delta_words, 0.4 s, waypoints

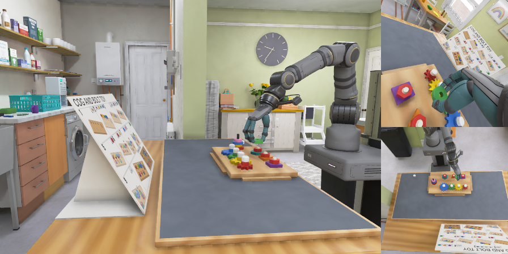R 218 155 811, 0 100 0, -90 0 -43, 30, tips 13 17 104, 18 60 105, 3 60 105. Base. Camera 265, 0 14 99, 100 -1 0

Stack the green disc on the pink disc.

R left 14 up 9 away 102 ccw 2 close 14t501512497i500491498m500495499 B500500500
